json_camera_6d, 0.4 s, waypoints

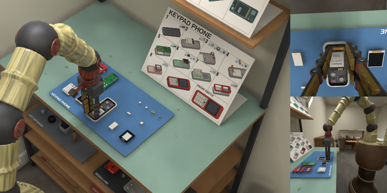R -203 53 1862, -3 65 76, -73 -54 42, 31. Camera 1502, 3 -65 -76
{"arm": {"position": [-0.203, 0.053, 1.862], "rotation": [-0.683, 0.542, -0.489, -0.730, -0.537, 0.424], "gripper": 0.031}}

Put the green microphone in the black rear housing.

{"arm": {"position": [-0.193, 0.047, 1.853], "rotation": [-0.683, 0.542, -0.489, -0.729, -0.537, 0.424], "gripper": 0.015}}
